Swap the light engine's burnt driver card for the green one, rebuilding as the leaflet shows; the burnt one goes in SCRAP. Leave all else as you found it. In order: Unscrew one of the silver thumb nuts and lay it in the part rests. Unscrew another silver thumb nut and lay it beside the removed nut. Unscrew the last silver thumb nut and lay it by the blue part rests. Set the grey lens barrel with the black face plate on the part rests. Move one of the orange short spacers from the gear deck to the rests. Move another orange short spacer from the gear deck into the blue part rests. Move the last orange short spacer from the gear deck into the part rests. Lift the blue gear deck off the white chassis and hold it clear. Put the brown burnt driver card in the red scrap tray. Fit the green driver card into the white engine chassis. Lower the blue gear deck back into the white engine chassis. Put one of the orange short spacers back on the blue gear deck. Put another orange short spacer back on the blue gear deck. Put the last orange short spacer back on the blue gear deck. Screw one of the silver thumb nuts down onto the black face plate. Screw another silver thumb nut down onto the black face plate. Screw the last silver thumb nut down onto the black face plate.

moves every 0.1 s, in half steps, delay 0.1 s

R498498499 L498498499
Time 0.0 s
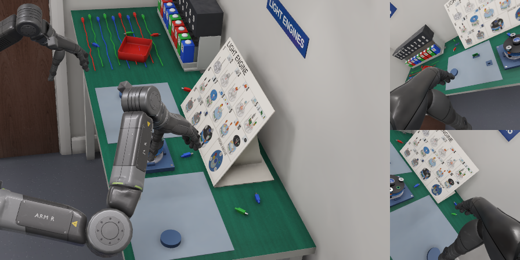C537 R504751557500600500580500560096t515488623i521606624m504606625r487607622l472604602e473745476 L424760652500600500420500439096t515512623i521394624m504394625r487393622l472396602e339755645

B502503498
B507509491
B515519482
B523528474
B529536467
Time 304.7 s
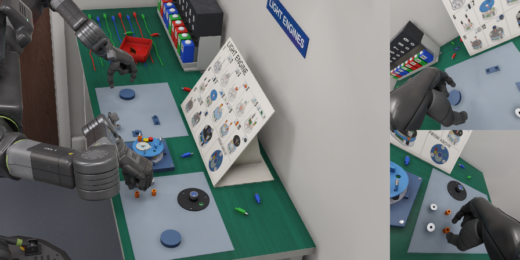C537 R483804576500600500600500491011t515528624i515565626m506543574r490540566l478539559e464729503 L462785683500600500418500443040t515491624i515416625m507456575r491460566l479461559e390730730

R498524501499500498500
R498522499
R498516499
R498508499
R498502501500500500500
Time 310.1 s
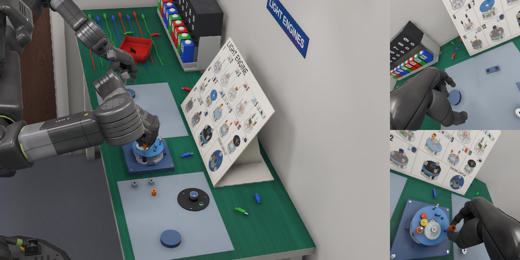C537 R486791610501600500599499484002t515533624i516556625m506545563r490543556l478542551e473719540 L462785683500600500418500443040t515491624i515416625m507456575r491460566l479461559e390730730

R499512498
R499524498
R498532499499500502500
R498526499e505510509
R498516499t501509497i501494498e502502506
hold
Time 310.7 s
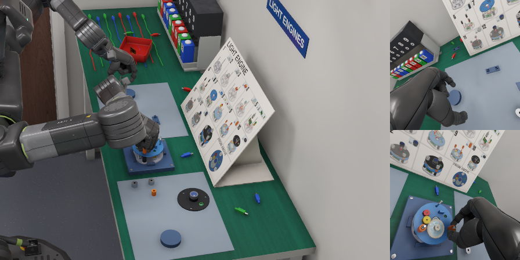C537 R486797610500600499599500484002t516533624i516556625m506545563r490543556l478542551e474722541 L462785683500600500418500443040t515491624i515416625m507456575r491460566l479461559e390730730

hold
hold
hold
Rt501504499i501496499
Rt500499500i500499500
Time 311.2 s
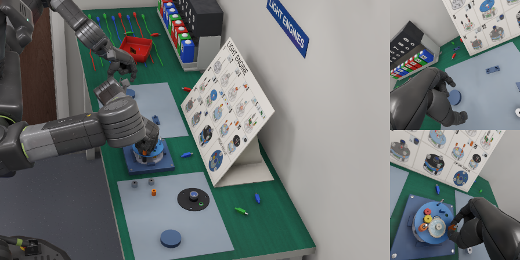C537 R486798611500600499599500484002t515534624i516557625m506545563r490543556l478542551e474722542 L462785683500600500418500443040t515491624i515416625m507456575r491460566l479461559e390730730

Ri500501500
Rt500498500i499501500
Rt500498500i499502500
Rt500498500i499503500
Rt501497500i500504500
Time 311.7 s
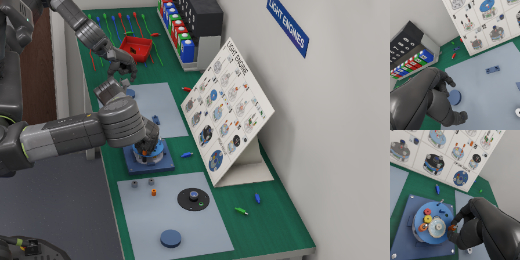C537 R486798611500600499599500484005t515532624i516559626m506545563r490543556l478542551e474722542 L462785683500600500418500443040t515491624i515416625m507456575r491460566l479461559e390730730

Rt501499500i500505500m500501503r500499502l500499503
Rm500500505r500498506
Rt500500501m500497506r500498504l501497504
R499492498m500499506r500497504l501499504
R499480498t500499500m500501504r500498504l501499504
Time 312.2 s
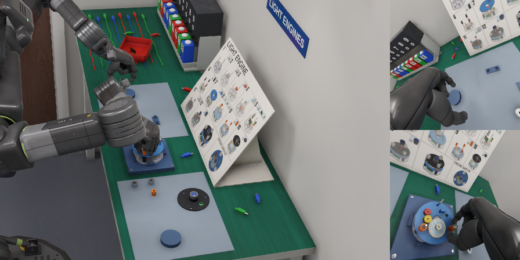C537 R486798611500600499599500484010t515530624i516565626m507544568r490541560l478540554e474722542 L462785683500600500418500443040t515491624i515416625m507456575r491460566l479461559e390730730

R499466498m500501504l500500503
R499458496
R501452487502506499500r500500502l500500501
R506452469502516499500m500500501
R514466446500526500500r500501501
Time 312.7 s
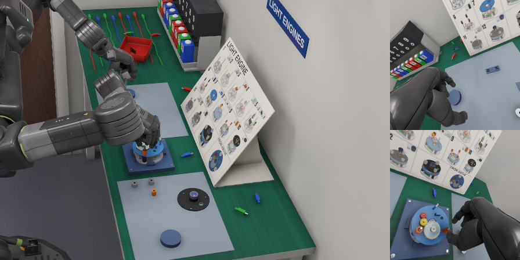C537 R486790610500600499598500482011t515529624i516565626m507544573r490539565l478539559e473719540 L462785683500600500418500443040t515491624i515416625m507456575r491460566l479461559e390730730

R520494424500530500500r500501501e491494451
R524522413500532500500
R524546413500532500500
R519560420500530500500
R519560426500528500500
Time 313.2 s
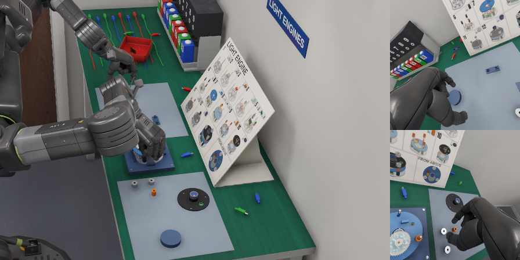C537 R491790593500600500591500459011t515529624i516565626m507544574r490540566l478539559e471719528 L462785683500600500418500443040t515491624i515416625m507456575r491460566l479461559e390730730

R515550440500524500500
R510538454500518500500
R507522471500512500500e499508488
R503508487
hold
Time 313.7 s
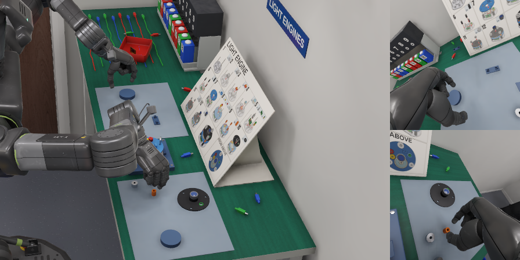C537 R495802579499600500582501443011t515529624i516565626m507544574r490540566l478539559e471726520 L462785683500600500418500443040t515491624i515416625m507456575r491460566l479461559e390730730

hold
hold
hold
R496506501499500498500
R494516502
R494524500
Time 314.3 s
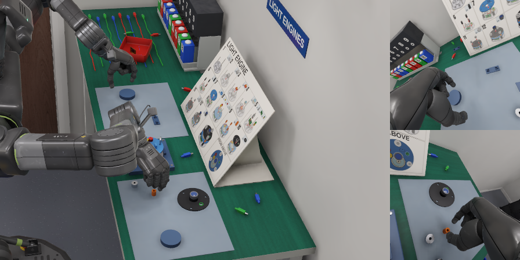C537 R495803579500600500581500442011t515529624i516565626m507544574r490540566l478539559e472726520 L462785683500600500418500443040t515491624i515416625m507456575r491460566l479461559e390730730

R498524499500498500500
R499522498
R499518498
hold
hold
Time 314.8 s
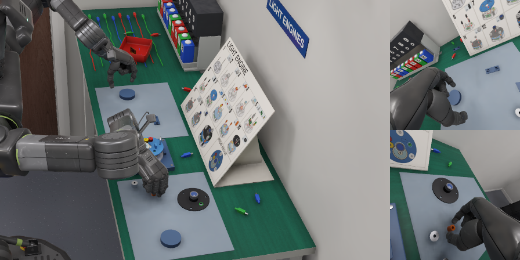C537 R494809579500600500582500443011t515529624i516565626m507544574r490540566l478539559e473730522 L462785683500600500418500443040t515491624i515416625m507456575r491460566l479461559e390730730

R498498501
hold
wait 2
Rt500502501i500496500
Rt500504500i500494500
Rt500505500i500494500
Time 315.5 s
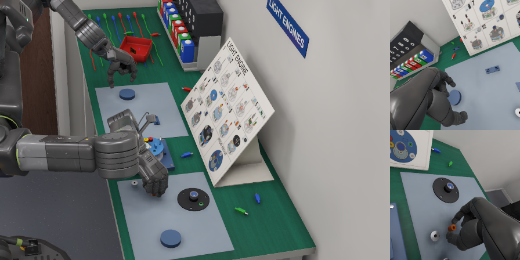C537 R494809579500600500582500443009t515529625i516563626m507544574r490540566l478539559e473730522 L462785683500600500418500443040t515491624i515416625m507456575r491460566l479461559e390730730

Rt500506500i501494500
Ri501494500
Rt500501499i501497499
Rt500505498i501493497m500500499r500500499l501500499
Rt501509497i501491496m500500497r500500497l501500497
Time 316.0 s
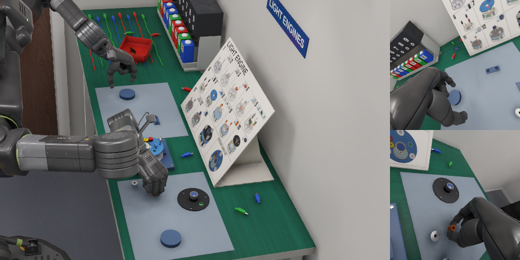C537 R494809579500600500582500443003t515533625i516558626m507544574r490540566l478539559e473730522 L462785683500600500418500443040t515491624i515416625m507456575r491460566l479461559e390730730

R498496499
R498490499t501510497m500500497r500500497
R498480501500502500500m500500497r500500497l501500498
R499462513500508500500m500500497l501501498
R501446527500516500500t500508498m500500497r500500497l500501498
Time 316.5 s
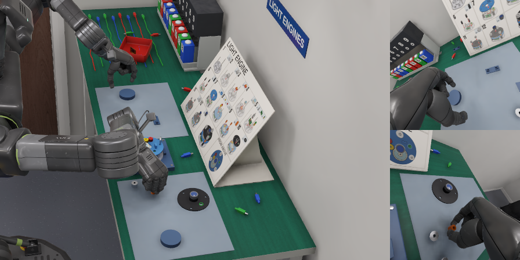C537 R494807580500600500581500442001t516534624i516557625m507544569r490540562l479539555e473729522 L462785683500600500418500443040t515491624i515416625m507456575r491460566l479461559e390730730

R501434549500522500500m500500497r500500497l500500498e503466555
R502430568500524500500e504464576
R501430579499526498500t501508498m500500497r500501497l500501498e500460591
R502436581500526500500e491454596
R503452586500526500500e480448609
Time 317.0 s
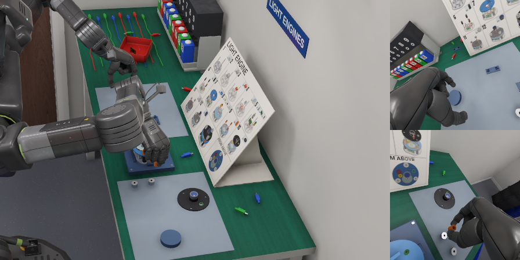C537 R495791594500600500568499427002t515534624i516557625m507544565r491540558l479540552e473721536 L462785683500600500418500443040t515491624i515416625m507456575r491460566l479461559e390730730

R505466594500526500500m500501498r499501499l500501499e479464618
R504482596501526498500e484494616
R502494591502524499500e488514605
R501500572502518499500r500502499e490522586
R501498549500512500500e497528555
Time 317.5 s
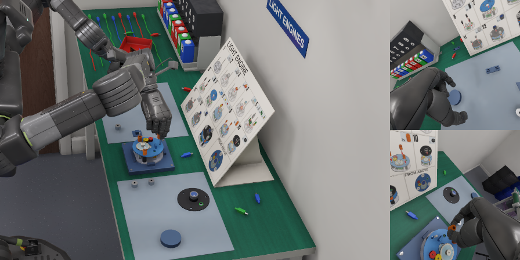C537 R496785618500600500551500414002t515534624i516557625m507545563r490541556l478542551e469715563 L462785683500600500418500443040t515491624i515416625m507456575r491460566l479461559e391730730

R500498523500506500500
hold
hold
R497498497502500499500
hold
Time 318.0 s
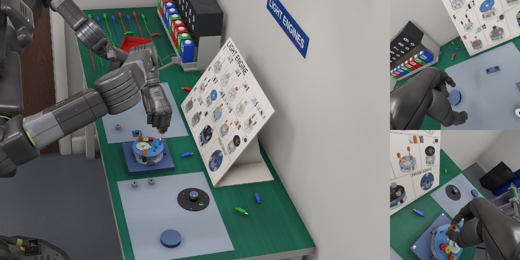C537 R496785622500600499547500412002t515534624i516557625m507545563r490543556l478542551e469719571 L462785683500600500418500443040t515491624i515416625m507456575r491460566l479461559e391730730

hold
R501506498
R502512499
R502514499
R500514500e508520506
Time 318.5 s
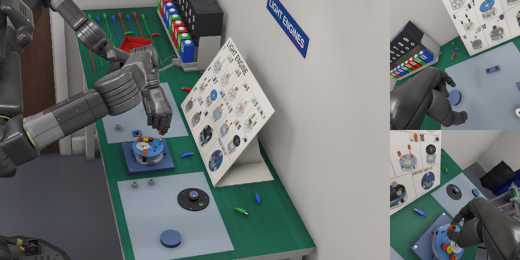C537 R497787623500600500547500412002t515534624i516557625m507545563r490543556l478542551e469720571 L462785683500600500418500443040t515491624i515416625m507456575r491460566l479461559e391730730

R499514498e507518504
R499512498e505516503
R499510496
R497510497
hold
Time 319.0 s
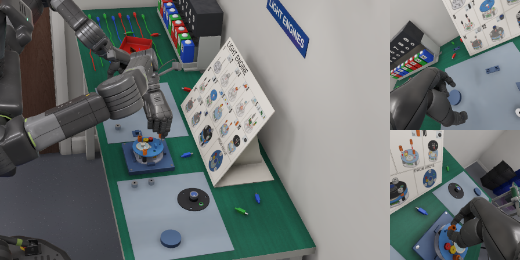C537 R497791623500600500547500412002t515534624i516557625m507545563r490543556l478542551e470723571 L462785683500600500418500443040t515491624i515416625m507456575r491460566l479461559e391730730

hold
R499498498
hold
hold
R499510498
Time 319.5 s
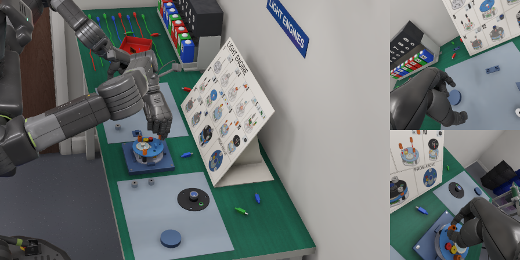C537 R497791623500600500547500412002t515534624i516557625m507545563r490543556l478542551e471724571 L462785683500600500418500443040t515491624i515416625m507456575r491460566l479461559e391730730

R499522498
R499530498
R498526499
R498516499
hold
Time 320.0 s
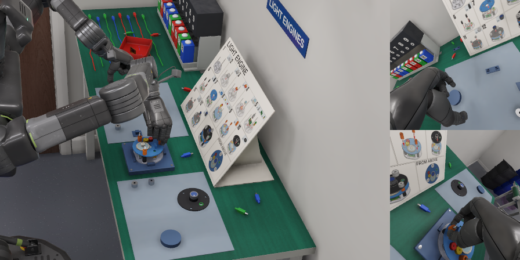C537 R497797623500600500547500412002t515534624i516557625m507545563r490543556l478542551e471727571 L462785683500600500418500443040t515491624i515416625m507456575r491460566l479461559e391730730

hold
hold
Rt501509497i501492498
Rt501507498i501494498
Rt500503499i500497499
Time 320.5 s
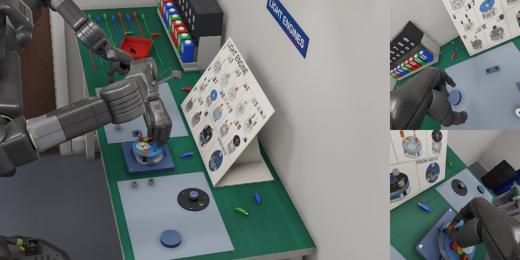C537 R497798623500600500547500412002t516535624i516557626m507545563r490543556l478542551e472727571 L462785683500600500418500443040t515491624i515416625m507456575r491460566l479461559e391730730

Rt500499500i500500499
Rt500498500i500501500
Rt500498500i500501500
Rt500497500i500502500
Rt500495500i499506500m500500501r500499501l500500501
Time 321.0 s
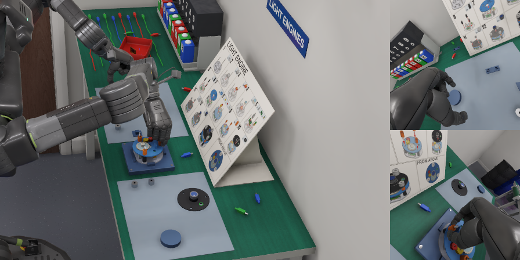C537 R497798623500600500547500412005t515532624i516559626m507545563r490543556l478542551e472727571 L462785683500600500418500443040t515491624i515416625m507456575r491460566l479461559e391730730

Rt500491500i499511500m500498504r500498504l500498504
Rt500493500m500497506r500499503l500499503
Rm499499504r500499506l501498505
Rm499500503r500499505l500500503
Rm500500502r500500504l500500503
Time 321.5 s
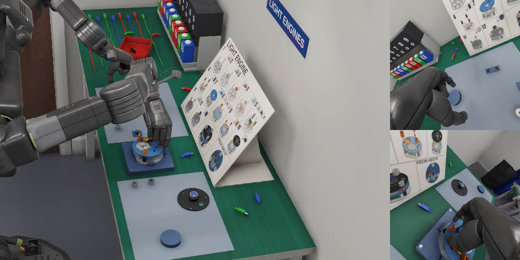C537 R497798623500600500547500412018t515523624i515570626m506543568r490541561l478540556e472727571 L462785683500600500418500443040t515491624i515416625m507456575r491460566l479461559e391730730

Rm500500502r500500502l500500502
R499488496m500500502r500500502
R499476496m500500502
R498462499m500500502l501500501
R498456499500498500500m500500502r500500501
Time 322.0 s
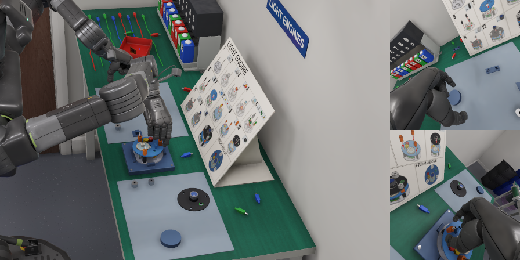C537 R497795623500600500547500412019t515523624i515571626m506543571r490541565l478539558e471726571 L462785683500600500418500443040t515491624i515416625m507456575r491460566l479461559e391730730

R502454493500488500500m500500502
R506458484500474500500m500500502
R514470469500464500500m500501502e501468450
R521482455500460500500e504472439
R527492447500460500500
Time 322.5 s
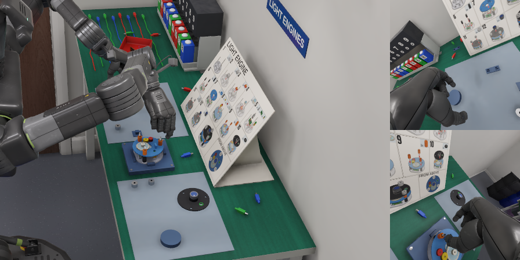C537 R499786619500600500563500422019t515523624i515571626m506543574r490541566l479540559e471720565 L462786683500600500418500443040t515491624i515416625m507456575r491460566l479461559e391730730

R530498444500458500500
R532504441500458500500
R530508442500458500500
R528514444502460499500
R526518445501460498500e498510418
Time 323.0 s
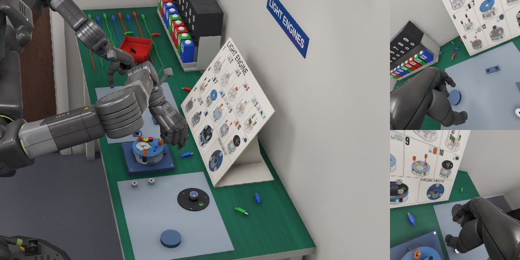C537 R507787606500600500586500449019t515523624i515571626m506543574r490541566l479540559e472718545 L462785683500600500418500443040t515491624i515416625m507456575r491460566l479461559e391730730

R528524444499458498500e495512421
R526522445500458500500
R528522444500460500500
R528522444500460500500
R528524444500458500500
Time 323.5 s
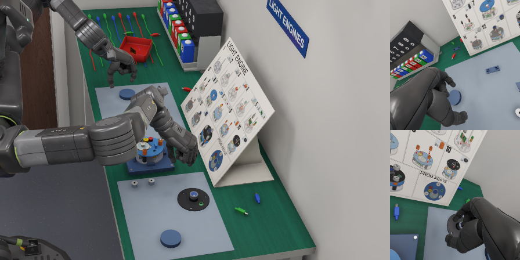C537 R514793592500600500599500483019t515523624i515571626m506543574r490541566l479540559e471721524 L462785683500600500418500443040t515491624i515416625m507456575r491460566l479461559e390730730

R529522446500458500500e479528425
R527522447502460499500e477526434
R527520449502462499500e474522437
R521516457499468498500
R516512467499476498500
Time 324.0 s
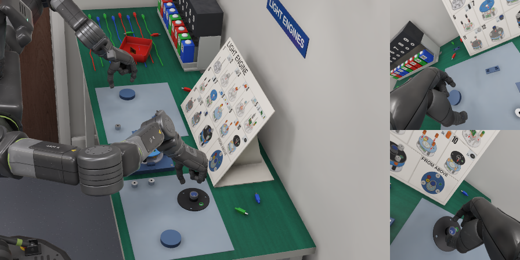C537 R521799580500600500599500517019t515523624i515571626m506543574r490541566l479540559e466728506 L462785683500600500418500443040t515491624i515416625m507456575r491460566l479461559e390730730

R508504483499486498500
hold
hold
hold
hold
hold
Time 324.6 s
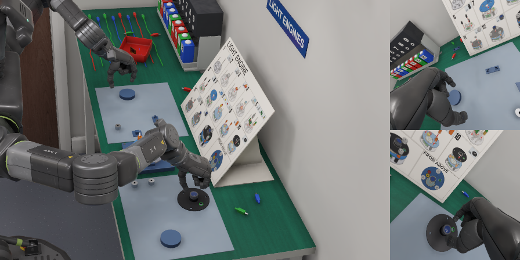C537 R523800576501600500597499526019t515523624i515571626m506543574r490541566l479540559e464730502 L462785683500600500418500443040t515491624i515416625m507456575r491460566l479461559e390730730

R499498502
R497498503501500502500
hold
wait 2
R501506498
R503516495
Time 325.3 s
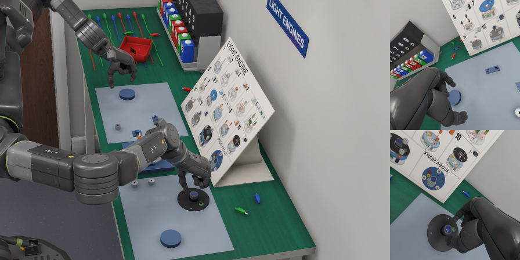C537 R523800577500600500597500526019t515523624i515571626m506543574r490541566l479540559e464730502 L462785683500600500418500443040t515491624i515416625m507456575r491460566l479461559e390730730

R503524495
R501524498
R498522501
R498518501
R498510501
